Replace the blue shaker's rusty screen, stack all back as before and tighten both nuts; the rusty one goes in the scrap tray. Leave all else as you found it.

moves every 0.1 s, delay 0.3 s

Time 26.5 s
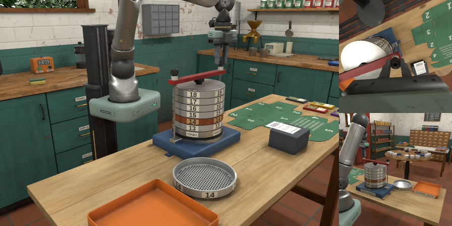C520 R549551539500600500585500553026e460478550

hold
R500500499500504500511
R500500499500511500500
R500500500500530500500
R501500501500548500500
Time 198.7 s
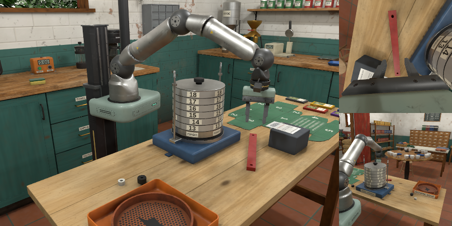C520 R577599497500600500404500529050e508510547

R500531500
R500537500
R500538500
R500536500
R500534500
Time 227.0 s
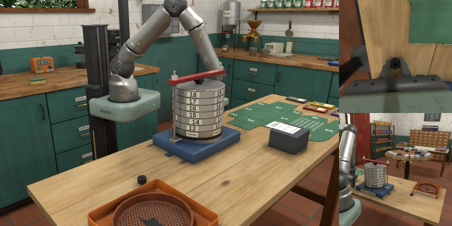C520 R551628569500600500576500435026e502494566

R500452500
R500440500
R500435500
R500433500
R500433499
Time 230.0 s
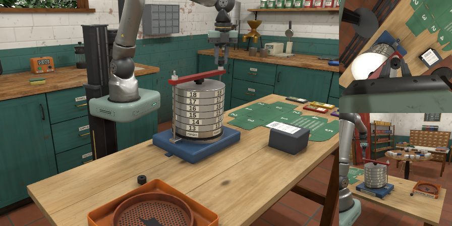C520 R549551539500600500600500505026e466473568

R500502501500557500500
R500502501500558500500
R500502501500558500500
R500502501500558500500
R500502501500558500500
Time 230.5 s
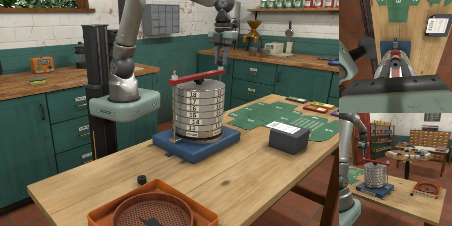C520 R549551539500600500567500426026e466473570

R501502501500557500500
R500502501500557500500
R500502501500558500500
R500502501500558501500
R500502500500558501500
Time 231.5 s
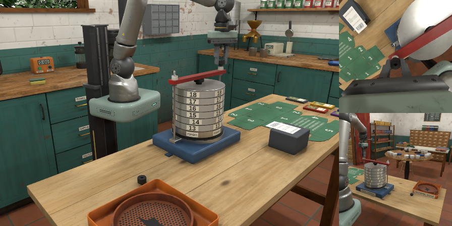C520 R549551539501600500401501487026e468472575

R500502500500557500500
R500502500500558500500
R500502501500558500500
R500502501500554500500
R500502501501534500500
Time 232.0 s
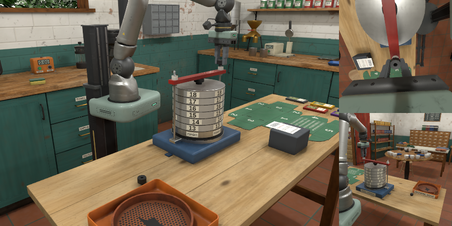C520 R549551539500600500442500582026e469472577

R500502501500512500500
hold
hold
R500502501500497500511
R500502501500490500500
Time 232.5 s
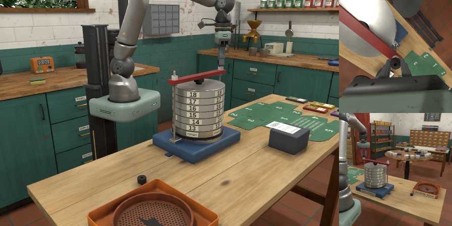C520 R549551539500600500501500600026e470472578

R500501500500471500500
R500499499500452500500
R500499500501443500500
R500500500501441500500
R500500499500441500500
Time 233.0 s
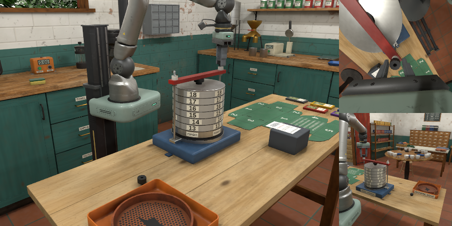C520 R549552539500600500470500595037e470472578

R500500500500441500500
R500500500500441500500
R500500500500442500500
R500500500500442500500
R500500500500441500500
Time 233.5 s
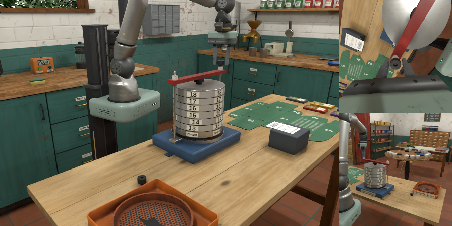C520 R549552539500600500401500515037e469472576

R500500500500441500500
R500500500500442500500
R500500500500441500500
R500500500500441500500
R500500500500441500500
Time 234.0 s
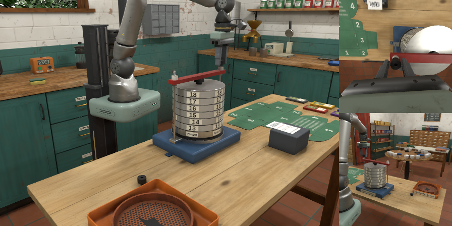C520 R549552539500600500444500417037e468472574

R500501500500441501500
R500501500500442501500
R500500500500442500500
R500499500500441500500
R500500500500441500500
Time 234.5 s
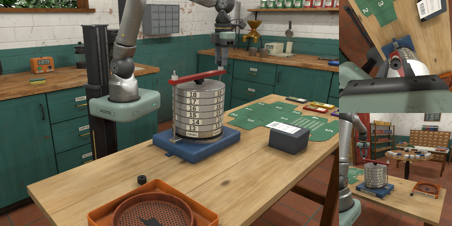C520 R549552539500600500550500413037e467473571

R500500500501441500500
R500500500501441500500
R500500500500442500500
R500500500500445500500
R500500500500463500500
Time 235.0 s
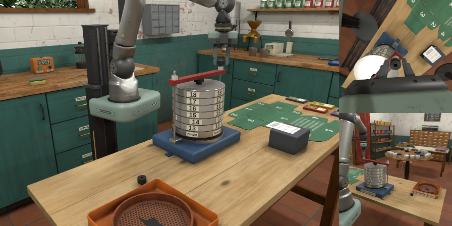C520 R549552539500600500600500507037e466473569

R500500500500483500463
R500500500500494500500
hold
hold
R500500501500504499500
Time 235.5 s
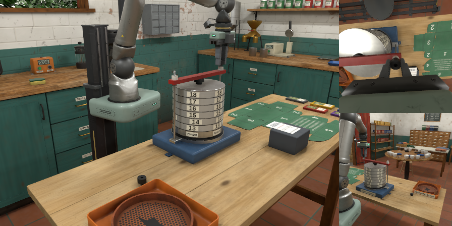C520 R549552539500600500572500569026e465473567

R500500501500523499500
R500500501500544500500
R500500501500554500500
R500500501500556500500
R500500501500556500500
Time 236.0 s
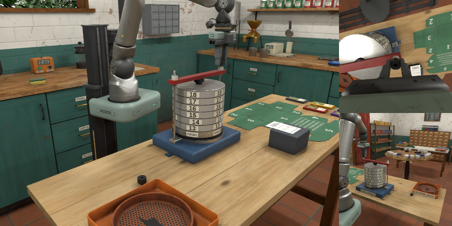C520 R549552539500600500586500550026e465473567

R500500500500555500500
R500500500500555500500
R500500500499556500500
R500500501499556500500
R500500501499555500500
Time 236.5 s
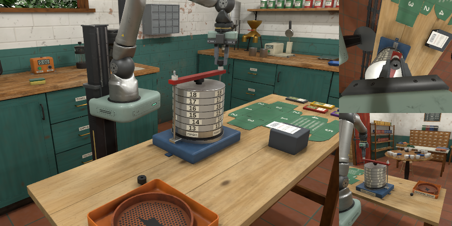C520 R549552539500600500586500450026e466473570

R500500500499555500500
R500500500499556500500
R500500501499556500500
R500500501500555501500
R500500501500555501500
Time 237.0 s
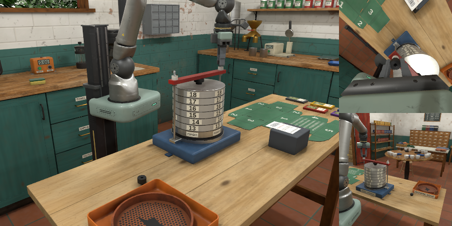C520 R549552539500600500499500400026e467473572

R500500501500556501500
R500500501500556501500
R500500501500555501500
R500500501500555501500
R500500501500555501500
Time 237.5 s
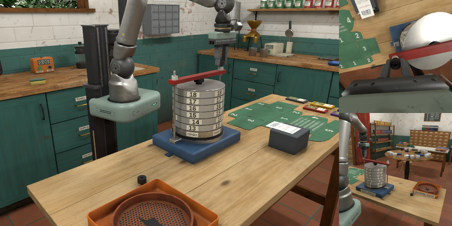C520 R549552539501600500412501453026e468472574

R500500501500555501500
R500500501500556501500
R500500501500556501500
R500500501500555500500
R500500501501555500500
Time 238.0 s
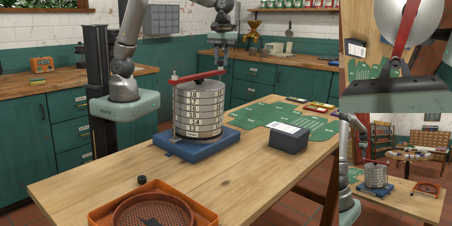C520 R549552539500600500415501553026e469472576

R500500501501552500500
R500500501500532500500
R500500501500511500500
hold
hold
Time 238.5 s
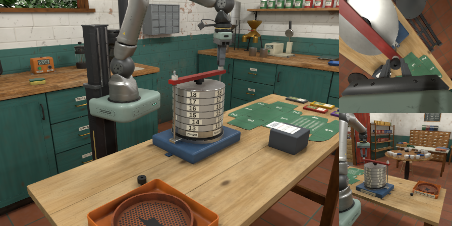C520 R549552539500600499498501600026e470472578

R500500501501496500511
R500500501501489500500
R500500499500470500500
R500500499500451500500
R500500500500443500500
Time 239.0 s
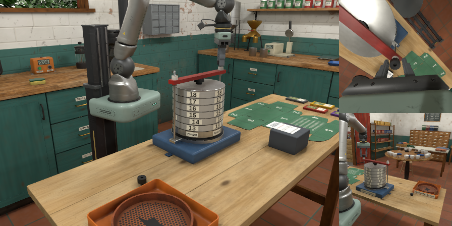C520 R549552539500600500498500600037e470472579

R500500500500442500500
R500500500500441500500
R500500500500441500500
R500500500500442500500
R500500500500441500500
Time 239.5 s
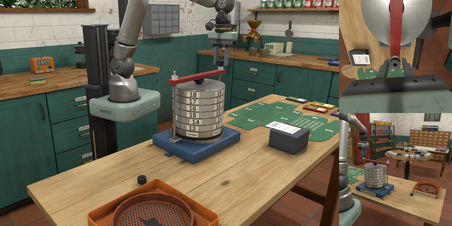C520 R549552539500600500417500556037e469472577

R500500500500441500500
R500500500500441501500
R500500500500441501500
R500501500501442500500
R500500500501442500500
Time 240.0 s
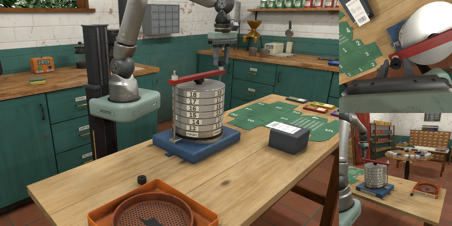C520 R549552539500600500414500450037e468472575

R500500499500441500500
R500500500500441500500
R500500500500441500500
R500500500500441500500
R500500500500442500500
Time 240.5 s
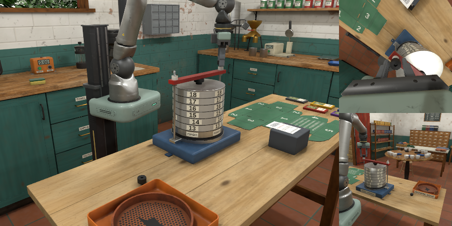C520 R549552539500600500508500400037e467473572

R500500500500442500500
R500500500500441500500e496501492
R500500500500441500500
R500500500501442500500
R500500500501442500500
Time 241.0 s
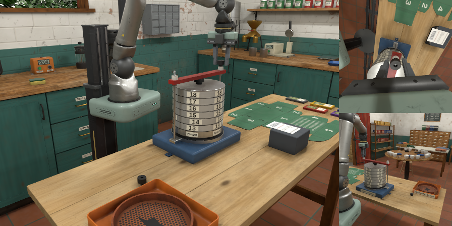C520 R549552539500600500593500463037e467473570

R500500500500445500500
R500500500500462500500
R500500500500482500463
hold
R500500501500499499500
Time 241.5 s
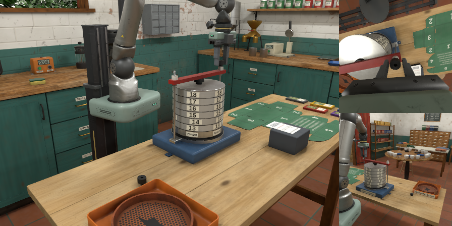C520 R549552539500600500578500563037e465473566

hold
R500500500500504500500
R500500501500524500500
R500500501500545500500
R500500501500554500500
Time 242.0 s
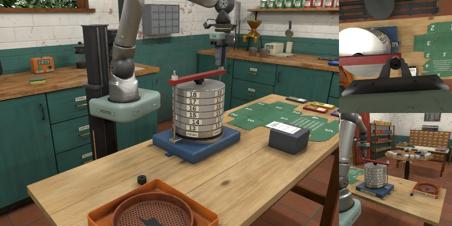C520 R549552539500600500572500569026e465473566

R500500501500555500500
R500500500500555500500
R500500500500555500500
R500500500500556500500
R500500501500556500500
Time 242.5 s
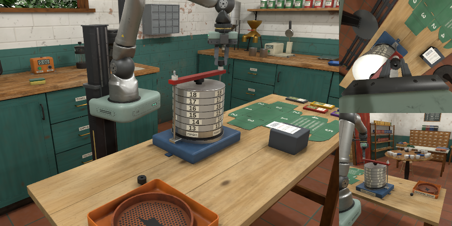C520 R549552539500600500599500490026e466473568

R500500501499555500500
R500500501500555500500
R500500500500556500500
R500500500499555500500
R500500501499555501500
